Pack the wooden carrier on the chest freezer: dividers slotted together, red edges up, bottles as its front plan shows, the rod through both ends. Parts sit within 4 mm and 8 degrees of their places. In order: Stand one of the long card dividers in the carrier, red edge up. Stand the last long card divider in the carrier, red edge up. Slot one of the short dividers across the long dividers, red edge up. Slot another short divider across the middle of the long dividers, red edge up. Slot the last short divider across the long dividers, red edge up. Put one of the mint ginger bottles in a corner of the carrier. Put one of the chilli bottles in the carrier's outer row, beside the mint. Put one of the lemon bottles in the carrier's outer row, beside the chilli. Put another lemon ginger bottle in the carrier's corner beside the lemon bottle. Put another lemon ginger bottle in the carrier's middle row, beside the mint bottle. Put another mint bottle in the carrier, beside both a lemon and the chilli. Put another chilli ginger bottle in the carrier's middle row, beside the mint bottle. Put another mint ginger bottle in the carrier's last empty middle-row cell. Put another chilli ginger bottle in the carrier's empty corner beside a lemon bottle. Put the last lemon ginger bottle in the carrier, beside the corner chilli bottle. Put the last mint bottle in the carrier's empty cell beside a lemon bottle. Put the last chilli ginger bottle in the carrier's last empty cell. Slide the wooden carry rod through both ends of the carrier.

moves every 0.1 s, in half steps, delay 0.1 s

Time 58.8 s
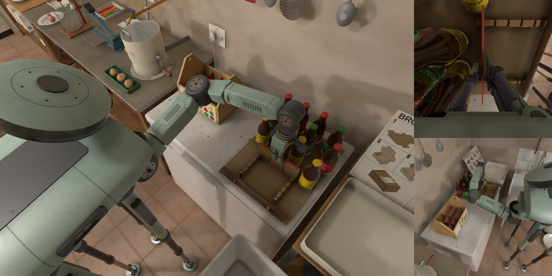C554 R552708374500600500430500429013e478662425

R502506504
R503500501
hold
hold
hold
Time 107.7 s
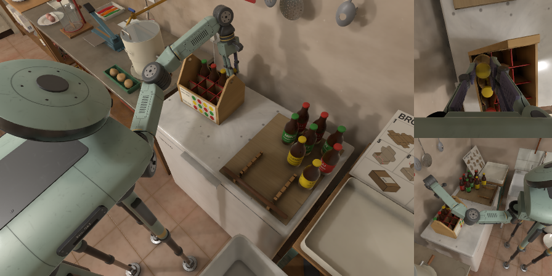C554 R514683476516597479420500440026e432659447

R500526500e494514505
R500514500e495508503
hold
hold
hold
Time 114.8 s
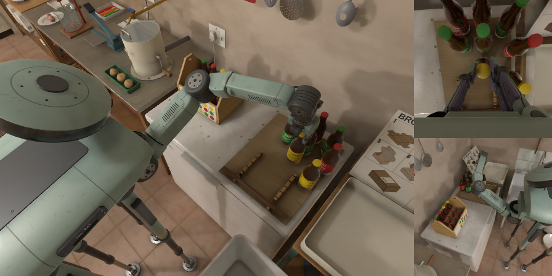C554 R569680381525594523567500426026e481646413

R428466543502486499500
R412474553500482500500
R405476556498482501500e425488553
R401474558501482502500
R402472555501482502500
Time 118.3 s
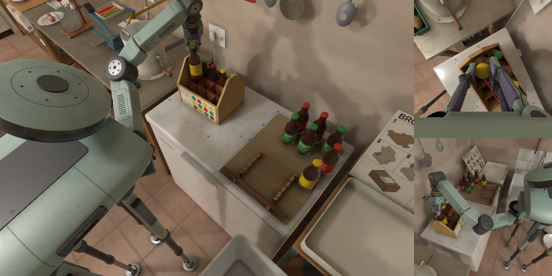C554 R469659496490594533596501528026e404643440

R495516504502486499500
R496522506502484499500
R495520504500486500500
R498520501500484500500
R499524498500482500500
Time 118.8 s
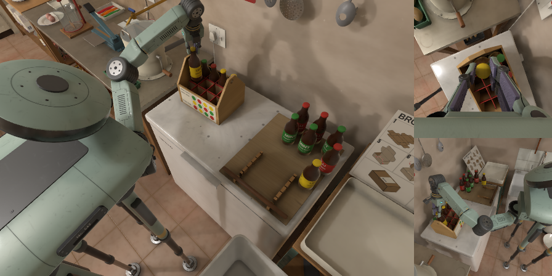C554 R468664497487594532592500538026e403644441

R500530500500478500500e505518511
R500538500500476500500e506522513
R502558499500484500500
R499572498
R497576499
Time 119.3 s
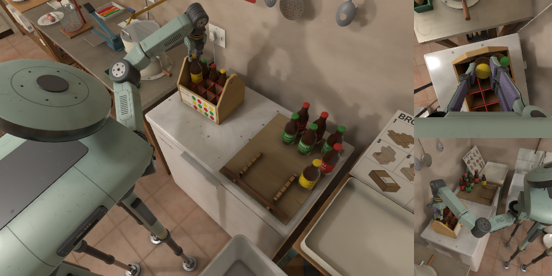C554 R468676497482594530585500553026e404649443

R499562498e482518504
R499544498e487496495
R499530498e491494495
R499514498
hold
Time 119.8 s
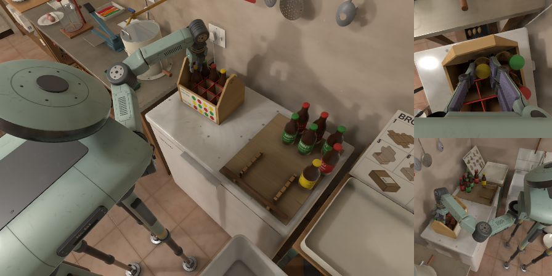C554 R468689497482594529585500553026e399653444

R500498500
hold
R500500500498500501511
hold
R500500500500500500500
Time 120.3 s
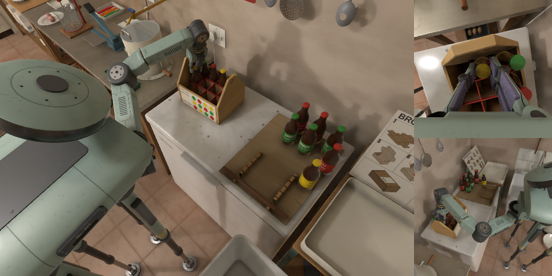C554 R468689497482594529585500553030e399654444

hold
R500496500
R503474496
R507448492
R512438488502502499500
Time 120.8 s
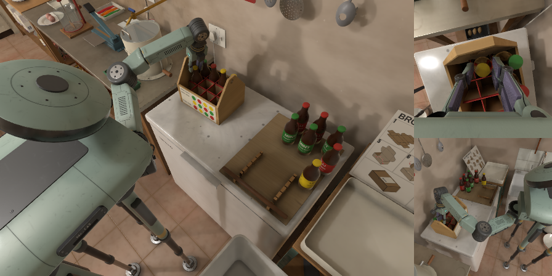C554 R468686497482594529585500553037e399653444

R520444482503506501500
R540456468501512502500
R562468453501518502500
R576476440501524502500
R586474433502528499500
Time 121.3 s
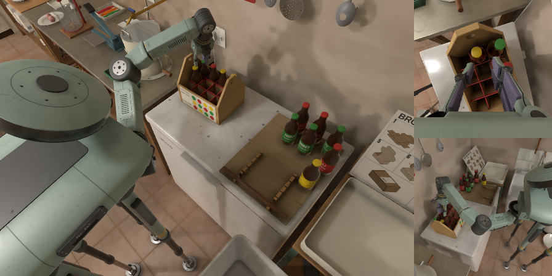C554 R478674488484593532590500544037e406646442

R589472431500528500500
R587474432501526502500
R587476432503526501500
R585480431502526499500e559492494
R586488428500528500500
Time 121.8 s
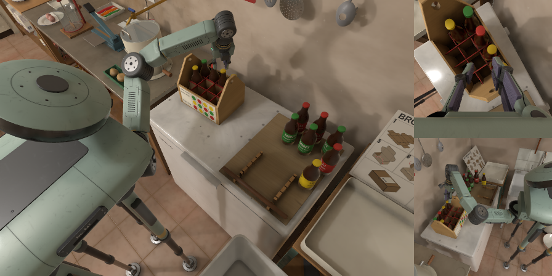C554 R501667470492593537598500521037e420641440

R586498428500528500508
R587506426502528499500
R588512423502528499500
R587514426502528499500
R587516426502528499500
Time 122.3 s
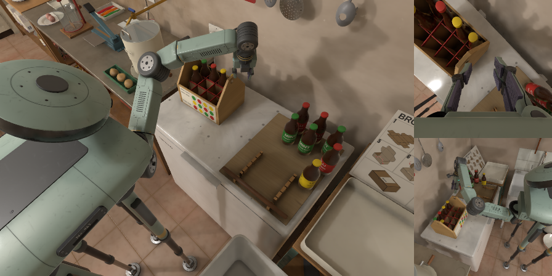C554 R524668450501592539600501496045e436640437

R585514427502528499500
R583514428501528497500
R585516427501528497500e568514479
R585516427502528499500e569516474
R585516427502528499500
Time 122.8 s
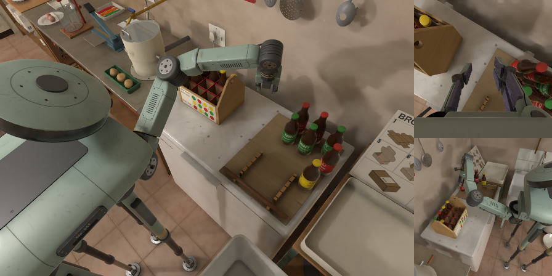C554 R546672431511592538596501471045e454641431

R586516424501528497500
R582514426501528497500
R577514433503526496500
R563518446501522497500
R541520465502514499500
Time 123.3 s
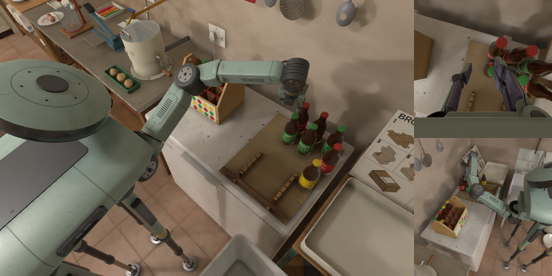C554 R567676412521591536586501448045e472644421

R519514484
hold
R500500500499500498500
hold
R500502500
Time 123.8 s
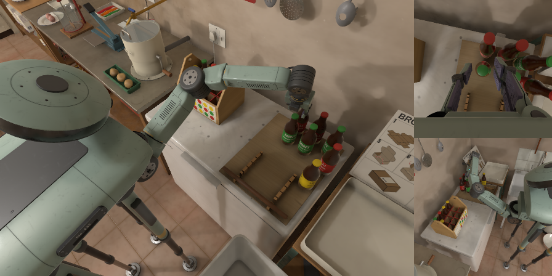C554 R571678409523591536583500445045e476646419

R498516501
R496530502
R496540502
R500540500
R500536500
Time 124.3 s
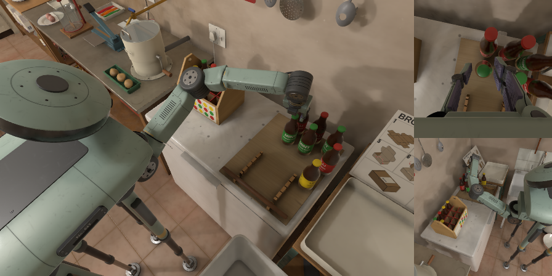C554 R571684409523591536583500445045e475648421

R500528500
hold
R499504498
hold
R500500500500500500460
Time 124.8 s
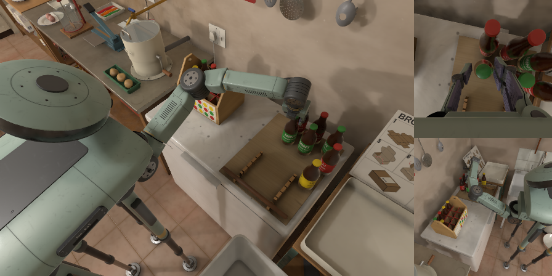C554 R571689409523591536583500445045e475650422

R500500500500500500460
R500500500500500500460
R500500500500500500460
hold
hold
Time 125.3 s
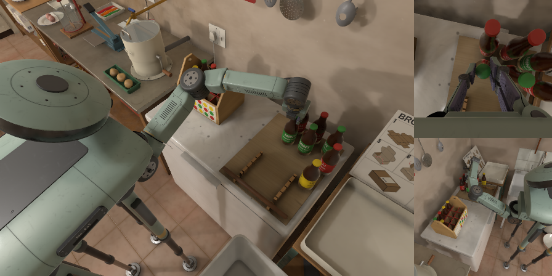C554 R571689409523591536583500445027e475650422

hold
hold
hold
hold
hold
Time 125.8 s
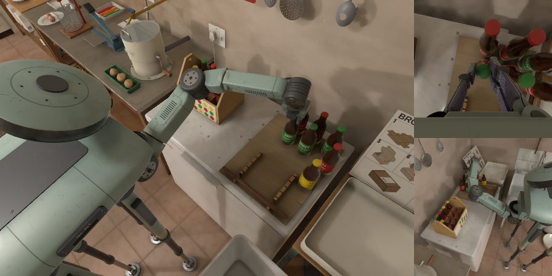C554 R571689409523591536583500445026e475650422

hold
R500476500
R496452502
R486434502
R469432508
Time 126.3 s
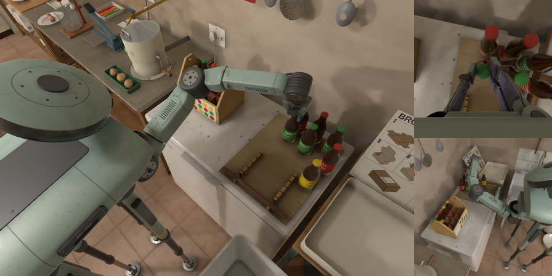C554 R570683409523591535583501445026e475648421

R447442519
R424454527e437482539
R409460532e424484545
R402456535
R401452534
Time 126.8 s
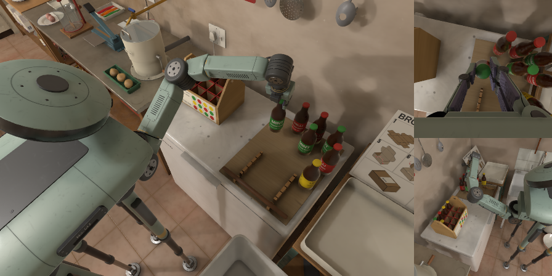C554 R553670415524590536583500445026e462642428

R403452533
R401454534
R398456537
R400458536
R402458535e418504519
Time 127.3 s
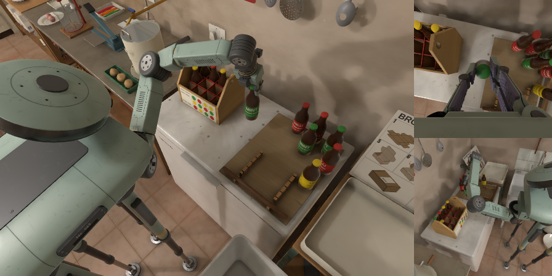C554 R527659424524590536583500445026e438638436

R401458534
R399456535
R400456536
R402460542
R417474553e423510497
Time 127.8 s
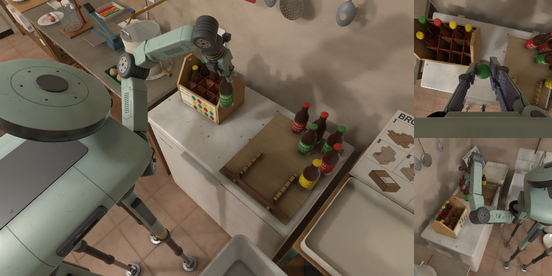C554 R501648434523590536583500445026e416639439

R431488568e423508492
R445504586
R456516598500498500500
R469526603
R477532606
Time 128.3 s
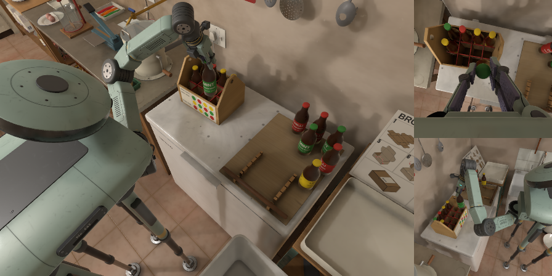C554 R486648454523591536584500445026e399644439

R482530597
R484528587
R485522576
R485518567
R488516559
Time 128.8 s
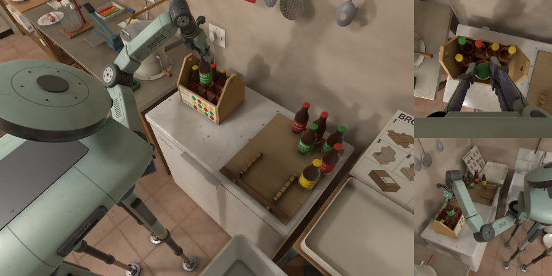C554 R481656478523591536584500445026e395652442

R491514546
R496508529
hold
hold
hold
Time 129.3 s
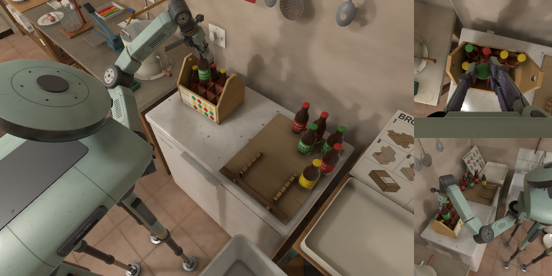C554 R480659486523591536584500445026e394655443

R499496498
hold
hold
R499496498
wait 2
R499506498
R499516498
R500522500
R502522499e490502498
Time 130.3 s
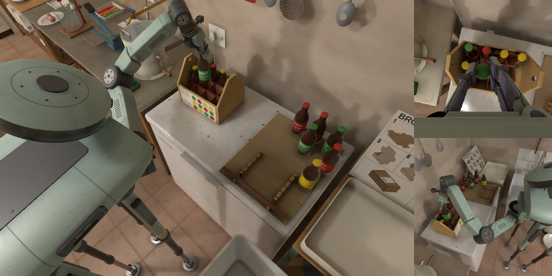C554 R479660486523590536584500445026e394656443

R502524499e483494492
R499526498e481500493
R497534499
R499546498
R500560500
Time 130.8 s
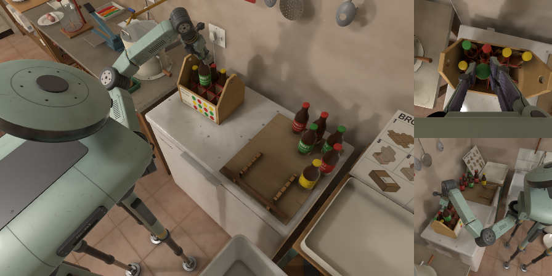C554 R480668486523590536584501445026e390657443

R499572498
R499570498
R499558498
R500540500
R499528498
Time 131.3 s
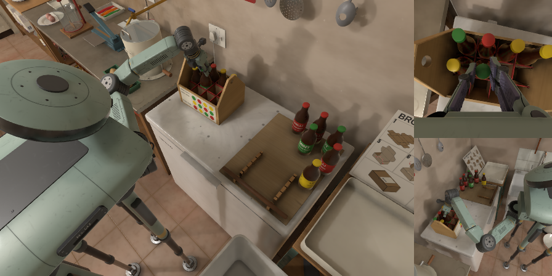C554 R480685486523590536584501445026e385666444

R499514498
hold
hold
R500500500500500500511
hold
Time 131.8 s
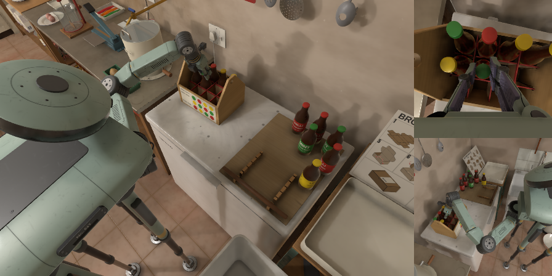C554 R480690486523590536584501445026e384669444

hold
hold
R498486496
R494460492
R497440488
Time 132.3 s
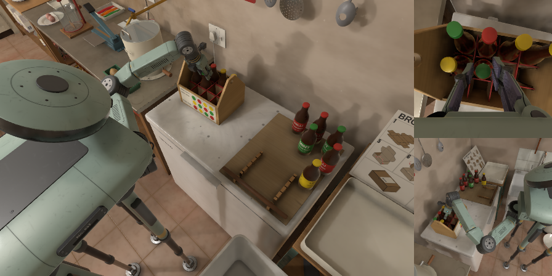C554 R480689486523590536584500445038e384668444

R507436486
R528446480500502500500
R556456469
R575460458500504500500
R587460450502504499500e575466509
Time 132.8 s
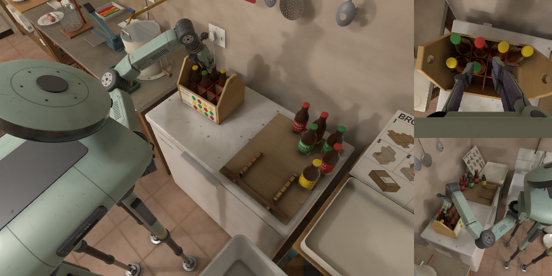C554 R485674481523590536583500445038e391659444

R594462447502504499500
R596468446502504499500
R598480445502506499500
R600494444503506496500
R600506444503506496508
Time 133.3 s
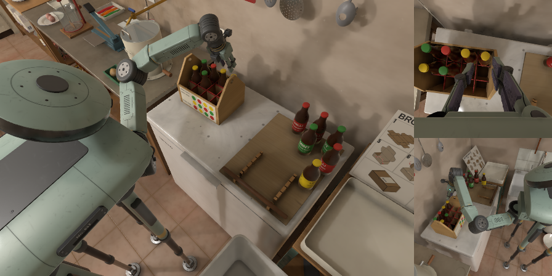C554 R509666467525590536581501441038e412649444

R601512441
R601514441501506497500e589496491
R601516441503506496500e587500488
R600516444503506496500e589502482
R598514445
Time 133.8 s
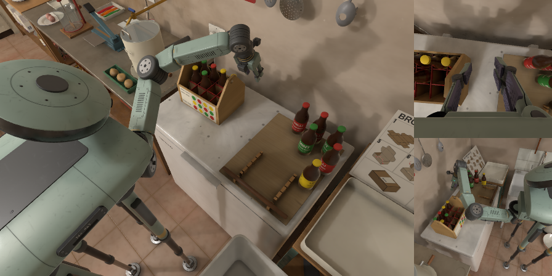C554 R535668452528589536578500438046e435647442

R601514441501506497500
R599514442503506496500
R600516444503506496500
R600516444503506496500
R598516445503506496500
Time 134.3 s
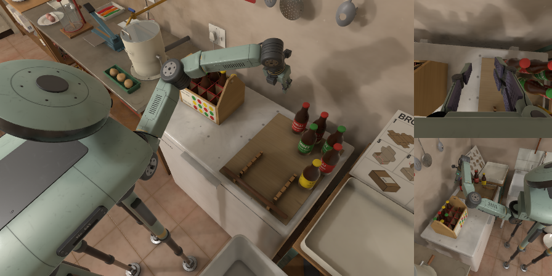C554 R561672436531588536575500434046e459647432

R596516446
R580518453501504497500
R560520467501504497500
R534518484
R514510493
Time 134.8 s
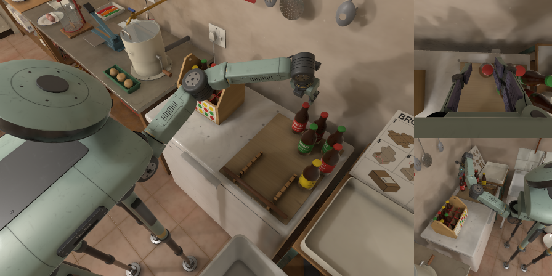C554 R583677423534587536573500432046e478650419

hold
hold
R499500503
hold
hold
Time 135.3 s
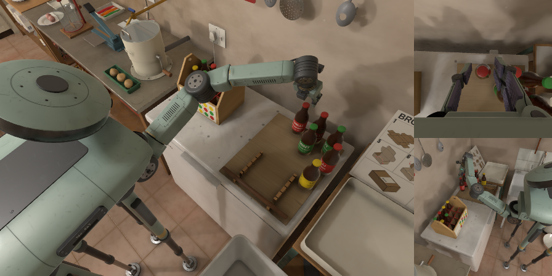C554 R585678423534587536573500431046e479651418

R501502502
hold
hold
hold
R498516501
R497532499
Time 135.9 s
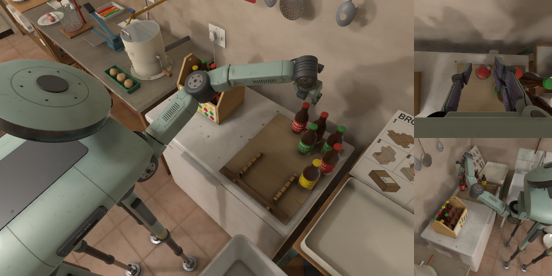C554 R585678423534587536573500431046e479651418

R498544501
R500540500
R500534500
R500526500
R499514498
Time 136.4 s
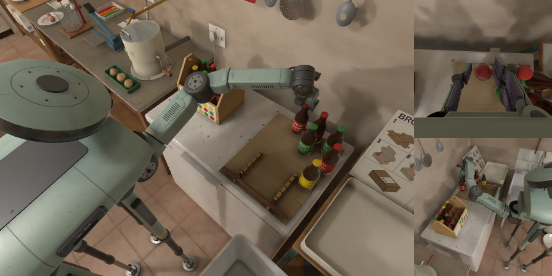C554 R585688423534587536573500431046e478655421

hold
hold
R500500500500500500460
R500500500500500500460
R500500500500500500460
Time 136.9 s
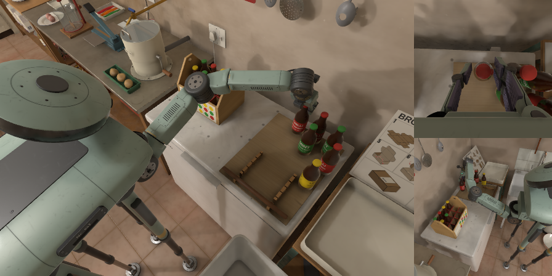C554 R585690423534587536573500431044e478655422

R500500500500500500460
R500500500500500500466
hold
hold
hold
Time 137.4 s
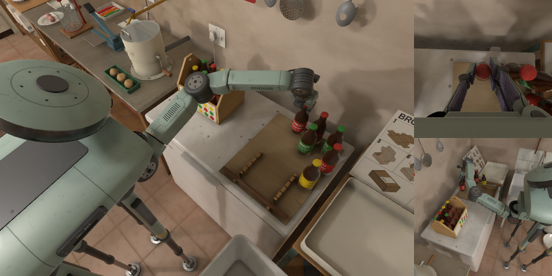C554 R585690423534587536573500431027e478655422

hold
hold
hold
hold
R498476501
R496452502
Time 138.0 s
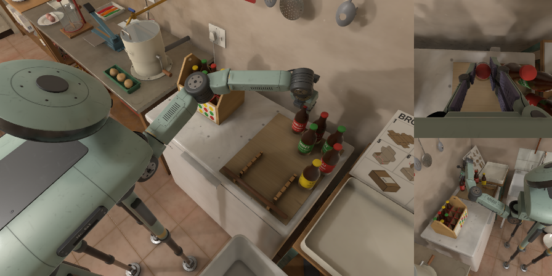C554 R585690423535587536573500431026e478656422

R485432501
R468432502
R441442510e457488531
R420454513e442502550
R402458518e426496555
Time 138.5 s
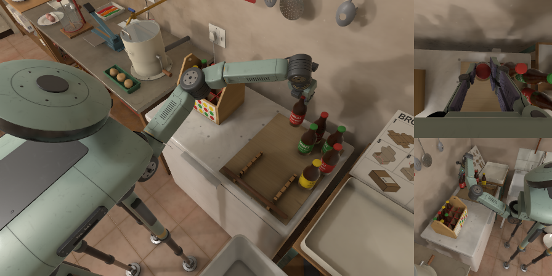C554 R578676424534587536573500431026e474650423

R395454517
R392450516
R394452515
R394454515
R392454516
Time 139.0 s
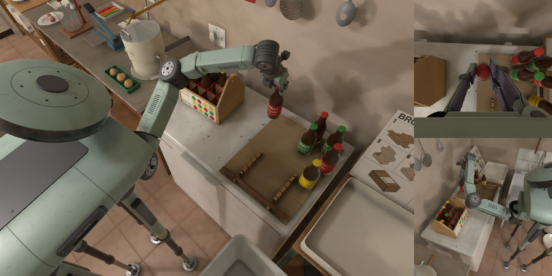C554 R552665428535587536572500431026e453647435

R395456517
R393456517e416498520
R392454516e410490511
R392454516e410488505
R393454517e412492502
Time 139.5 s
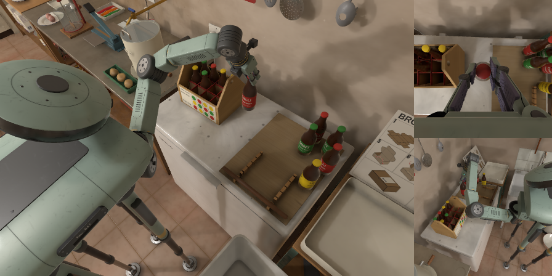C554 R525653432535587536572500431026e430644441

R395458521
R398462528
R404470535e420508498
R422484546e421506493
R441500559e423504488
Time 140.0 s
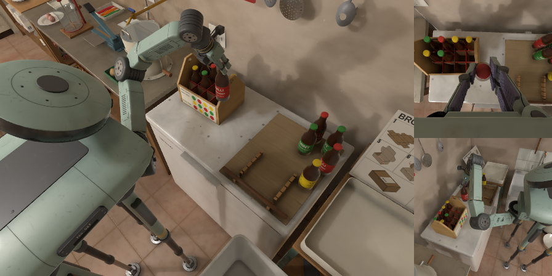C554 R498643439535587536572500431026e408644441

R465520576e442516494
R479534592
R494542589
R502542579
R507538567
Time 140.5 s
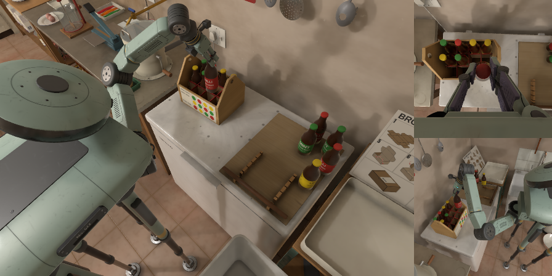C554 R489649459534587536573500431026e395650441

R509534560500498500500
R509528551
R507524543
R505512524
hold
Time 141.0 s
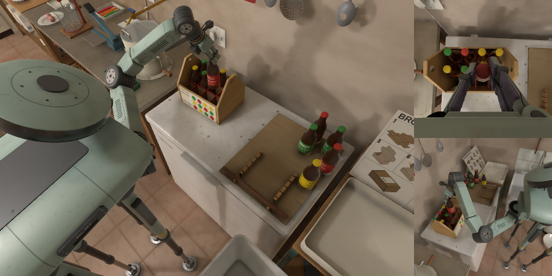C554 R491658474534587536573500432026e396656444

R502496499
hold
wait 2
R499496498
R498496496
hold
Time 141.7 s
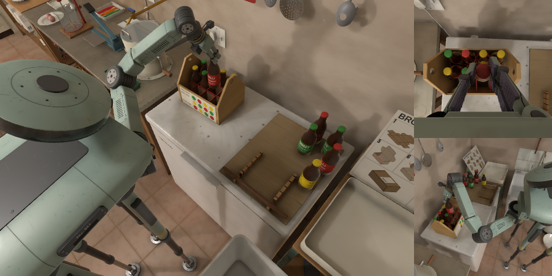C554 R491659475534587536573500432026e396656444

hold
hold
R500506500
R500516500
R500522500499500498500
R500522500
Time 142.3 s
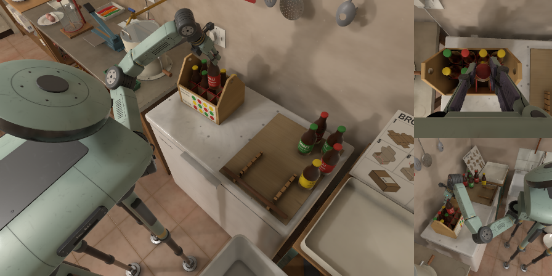C554 R491661475534587536573500432026e395657444

R500522500
R499526498
R499536498
R497546499
R499560498e488542508
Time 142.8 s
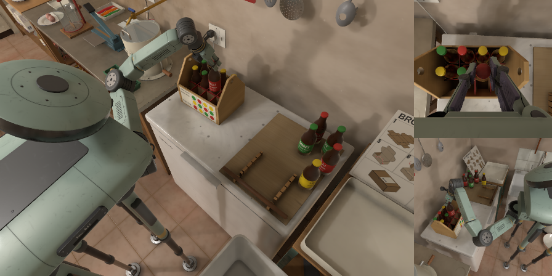C554 R491670475535587536573499432026e393662445

R499572498
R500570500498500501500
R498558501
R499542498
R499530498
